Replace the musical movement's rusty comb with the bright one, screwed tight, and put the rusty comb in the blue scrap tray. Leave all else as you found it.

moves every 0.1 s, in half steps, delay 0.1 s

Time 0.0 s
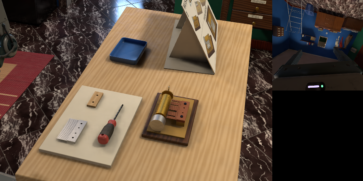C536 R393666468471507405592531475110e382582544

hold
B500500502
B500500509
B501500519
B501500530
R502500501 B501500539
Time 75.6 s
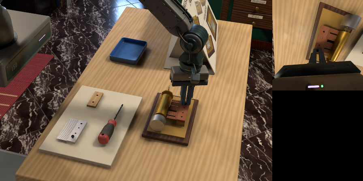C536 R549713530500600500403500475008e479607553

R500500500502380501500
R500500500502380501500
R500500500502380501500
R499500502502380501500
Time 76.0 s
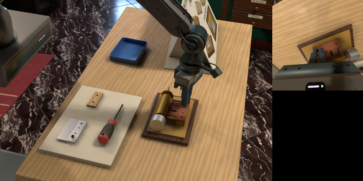C536 R549713530500600500458500409008e478606546

R499500502503380499500
R499500502503380499500
R500500500502380501500
R500500500502380501500
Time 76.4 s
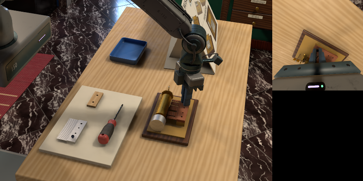C536 R549713530500600500545500411008e476606539

R499500502502380501500
R499500502503380499500
R499500502503380499500
R499500502502380501500
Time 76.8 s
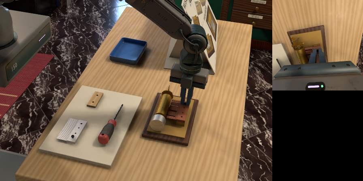C536 R549713530500600500598500479008e475607532

R499500502500380500500
R499500502502380501500
R499500502502380501500
R499500502503380499500
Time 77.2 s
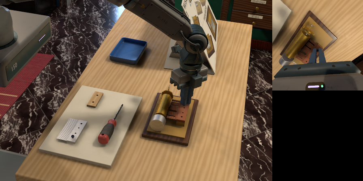C536 R549713530500600499578501563008e473610526

R499500502503382499500
R499502502502388501500e491524469
R499500502502428501500
R499500502502472501500
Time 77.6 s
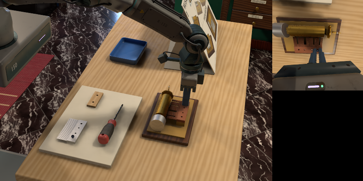C536 R549713530500600499503501600008e472613520

hold
hold
R499500502500552500506
R499500502500600500500
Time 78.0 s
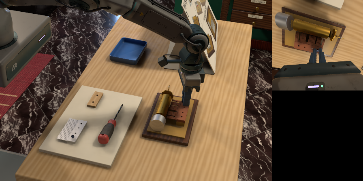C536 R549712530500600500490500599008e471615519

R500500500500620500500
R499500497498620499500
R498500499498620499500
R500498500500620500500
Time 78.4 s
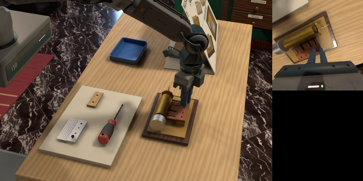C536 R549713530500600500565500576014e473611524

R500500500500622500500
R500500500499622502500
R500498500497620501500
R501500498498620499500
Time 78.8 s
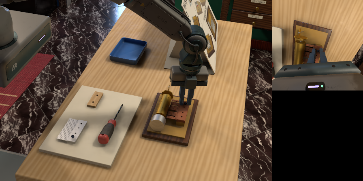C536 R549713530500600500600500497014e474608530

R500500500500620500500
R500500500499620502500
R500498500497620501500
R500500500498620499500
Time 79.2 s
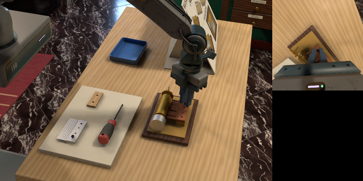C536 R549713530500600500560500420014e476606537

R500500500498620499500e504496524
R498500499500620500500
R498500499500620500500
R500500500500620500500
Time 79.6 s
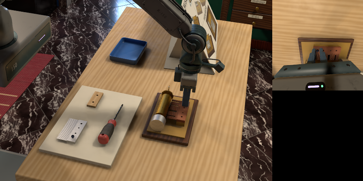C536 R549713530500600500476500403014e477605542

R500500500500620500500
R500500500497620501500
R500500500497620501500
R500500500498620499500
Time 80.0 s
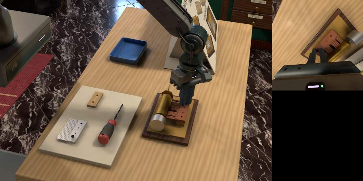C536 R549713530500600500409500458014e479606550

R501498498498620499500
R500498500500620500500
R500500500500620500500
R500500500498620499500
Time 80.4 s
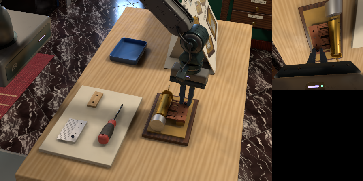C536 R549713530500600500410500545014e480608557

R500500500498620499500
R500500500498620499500
R500500500498620499500
R500500500498612499500
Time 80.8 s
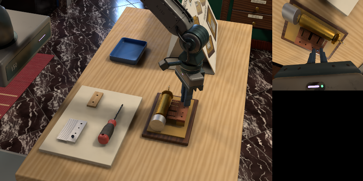C536 R549713530500600500479500598014e481610563

R500500500500570500500
R498500499500526500500
hold
hold
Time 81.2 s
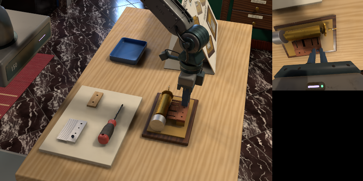C536 R549713530500600500532500595014e481612566

R500500500500498500494
hold
hold
R500500500500500500497
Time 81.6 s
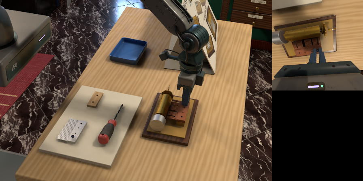C536 R549713530500600500531500595008e481612566

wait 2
R500500500500492500500
R500500500500452500500
R500500500500406500500
R500500500502384501500
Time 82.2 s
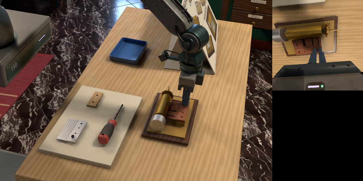C536 R549713530500600500518500598008e481611565

R500500500502380501500
R500500500502380501500
R500500500502380501500
R500500500502380501500
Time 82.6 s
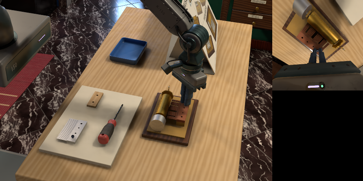C536 R549713530500600500436500577008e480609559

R500500500503380499500
R500500500503380499500
R500500500502378501500
R500500500502378501500
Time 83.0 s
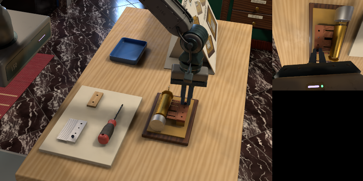C536 R549713530500600500400500498008e479606553

R500500500502380501500
R500500500502380501500
R500500500502380501500
R500500500503380499500
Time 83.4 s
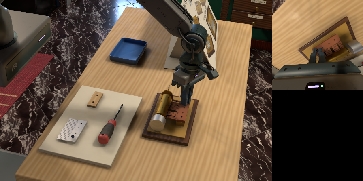C536 R549712530500600500439500420008e478606546

R500500500503380499500
R500500500502380501500
R500500500500380500500
R500500500503380499500
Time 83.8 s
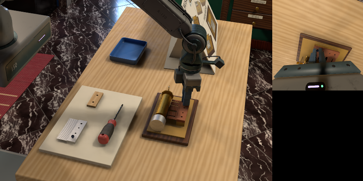C536 R549712530500600500524500403008e476606539

R500500500503380499500
R500500500502380501500
R500500500500380500500
R500500500501380498500
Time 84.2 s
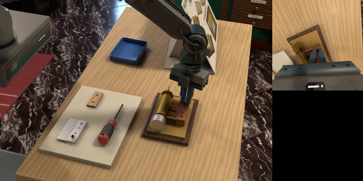C536 R549712530500600500591500458008e475608532

R500500500503380499500
R500500500502380501500
R500500500500380500500
R500500500501380498500
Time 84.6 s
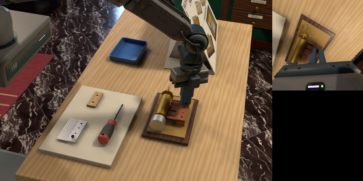C536 R549712530500600500590500544008e473610526

R500500500503380499500
R500500500502380501500
R500500500502388501500
R500500500501430498500
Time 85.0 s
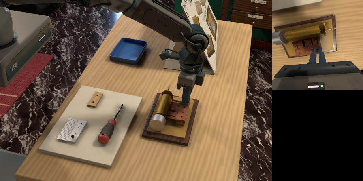C536 R549712530500600500522500598008e472613521

R500500500501474498500
hold
hold
R500500500500550500505
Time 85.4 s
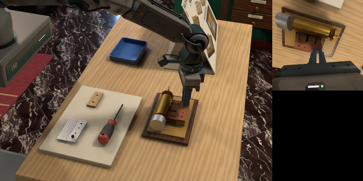C536 R549712530500600500490500600008e471614519

R500500500500600500500
R500500500500620500500
R500500500499620502500
R499500502499620502500
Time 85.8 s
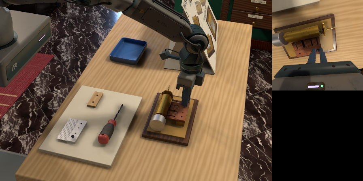C536 R549712530500600500547500589013e472612522

R500500500498620499500
R498500499498620499500e505488519
R500500500499620502500
R500500500499620502500
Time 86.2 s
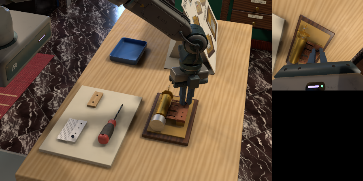C536 R549712530500600500598499520013e473609527

R500498500498620499500
R498498499498620499500
R498500499500620500500
R502500501500620500500
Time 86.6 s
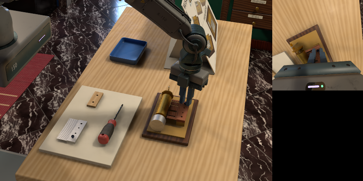C536 R549712530500600500577500436013e475607533

R500500500499620502500
R500500500499620502500
R500500500498620499500
R500500500498620499500
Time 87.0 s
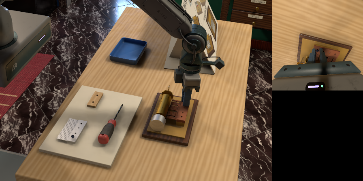C536 R549713530500600500498500400013e477606540

R497500501500622500500
R500500500500620500500
R500500500499620502500
R500500500499620502500
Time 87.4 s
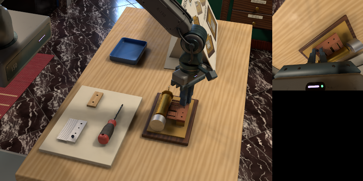C536 R549712530500600500421500439013e478606548

R500500500498620499500
R500500500498620499500
R500500500498620499500
R500500500498620499500
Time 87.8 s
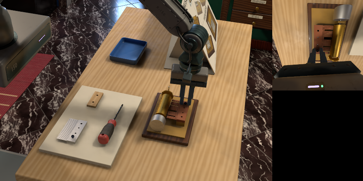C536 R549713530500600500403500524013e479607555

R498500499498620499500
R498500499500620500500
R500500500500620500500
R500500500498620499500
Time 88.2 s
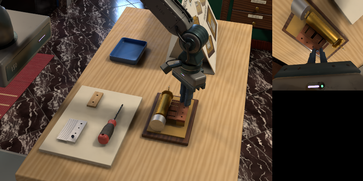C536 R549713530500600500457500590013e481609561

R500500500497612501500
R500500500500570500500
R500500500500526500500
hold
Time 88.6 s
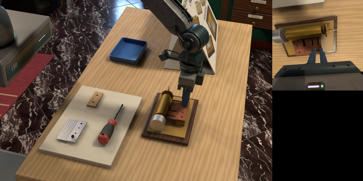C536 R549713530500600500530500595013e481612566

hold
R500500500500500500494
hold
hold
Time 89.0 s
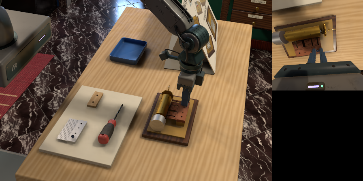C536 R549713530500600500532500595011e481612567

hold
R500500500500490500500
R500500500500450500497
R500500500500406500500
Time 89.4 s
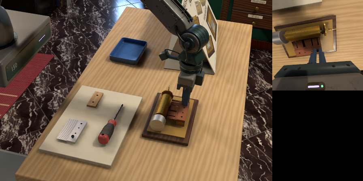C536 R549713530500600500530500596008e481612566

R500500500502384501500
R500500500502380501500
R500500500502380501500
R500500500502380501500
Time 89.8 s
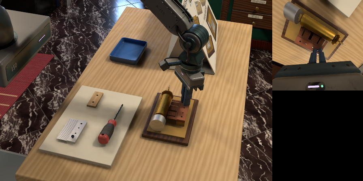C536 R549713530500600500454500589007e481609561

R500500500502380501500
R500500500503380499500
R500500500502378501500
R500500500502378501500
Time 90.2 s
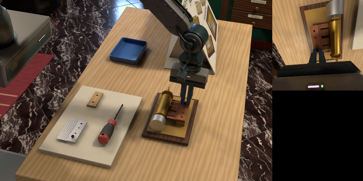C536 R549712530500600499402500520007e479607555

R499500502502380501500
R499500502502380501500
R497500501502380501500
R497500501502380501500
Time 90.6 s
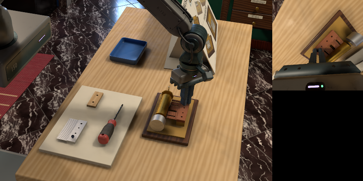C536 R549712530500600499423500436007e478605548

R497500501502380501500
R497500501502380501500
R497500501501380503500
R498500499501380503500
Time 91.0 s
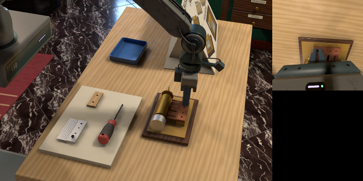C536 R549712530501600500502500400007e476605540

R498500499502380501500
R498500499502380501500
R498500499502380501500
R498500499502380501500
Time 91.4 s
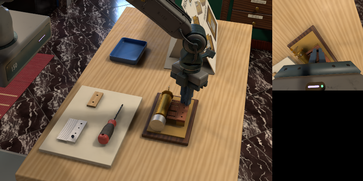C536 R549712530500600500579500439007e475607534

R498500499502380501500
R500500500502380501500
R500500500502380501500
R500500500500380500500
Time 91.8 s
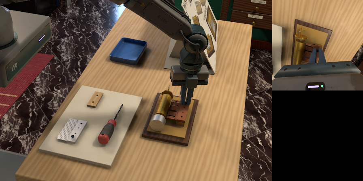C536 R549712530500600500597500523007e473609527

R500500500501380498500
R500500500503380499500
R500500500502380501500
R500500500500388500500
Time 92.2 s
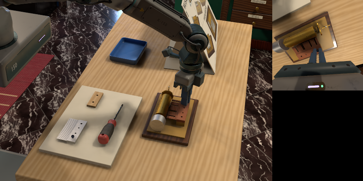C536 R549712530500600500543500590007e472612522

R500500500501430498500
R500500500503474499500
hold
hold
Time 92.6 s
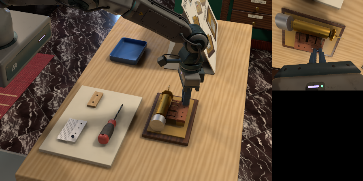C536 R549712530500600500490500600007e471614519

R500500500500550500506
R500500500499600502500
R500500500499620502500
R500500500498620499500
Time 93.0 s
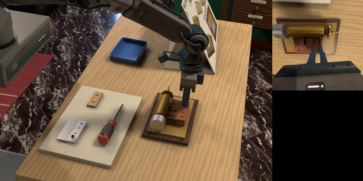C536 R549712530500600500526500597013e472613521

R500500500498620499500
R500498500498620499500
R500500500499620502500e508490526
R499500502499620502500
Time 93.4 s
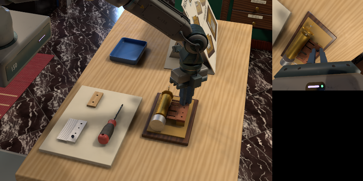C536 R549712530500600500591500541013e473609526

R500500500498620499500
R500498500498620499500
R500500500500620500500
R500500500500620500500
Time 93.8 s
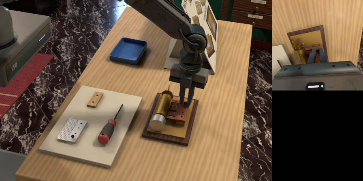C536 R549712530500600500589500454013e475607533

R500500500499620502500
R500498500499620502500
R500500500498620499500
R500500500498620499500
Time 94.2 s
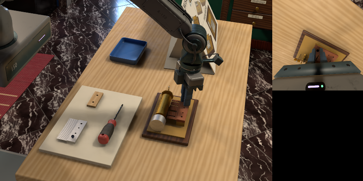C536 R549712530500600500520500402013e476606539

R498500499500620500500
R498500499500620500500
R500500500497620501500
R499500502497620501500
